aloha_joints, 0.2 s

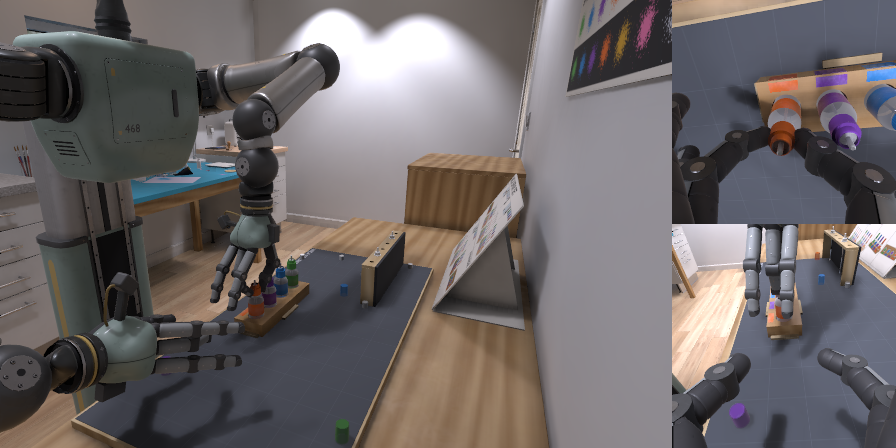R joints 75 77 -116 99 -12 59 129, 418 -253 121, 0 96 -27, 100 0 1, 53, tips 0 -36 145, 23 100 131, 0 34 146, -23 102 130. L joints 101 2 -113 103 -61 6 88, 419 -66 103, -1 -8 -100, 22 97 -8, 13, tips 0 15 144, 23 -78 145, 0 -16 145, -23 -77 145. Torso joints 754. Base. Camera 815 -634 440, -36 89 -29, 92 38 2
[1.771, 0.039, -1.973, 1.806, -1.065, 0.098, 1.532, 0.10, 0.000, 0.015, 0.144, 0.023, -0.078, 0.145, 0.000, -0.016, 0.145, -0.023, -0.077, 0.145, 1.306, 1.346, -2.019, 1.721, -0.214, 1.027, 2.245, 0.42, 0.000, -0.036, 0.145, 0.023, 0.100, 0.131, 0.000, 0.034, 0.146, -0.023, 0.102, 0.130, 0.754, 0.000, 0.000, 0.000]

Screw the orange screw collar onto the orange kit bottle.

[1.805, 0.007, -2.027, 1.775, -1.010, 0.172, 1.050, 0.00, 0.000, -0.013, 0.128, 0.023, -0.079, 0.145, 0.000, 0.027, 0.117, -0.023, -0.077, 0.146, 1.307, 1.346, -2.019, 1.721, -0.215, 1.027, 2.246, 0.42, 0.000, -0.036, 0.145, 0.023, 0.103, 0.128, 0.000, 0.034, 0.146, -0.023, 0.102, 0.130, 0.754, 0.000, 0.000, 0.000]
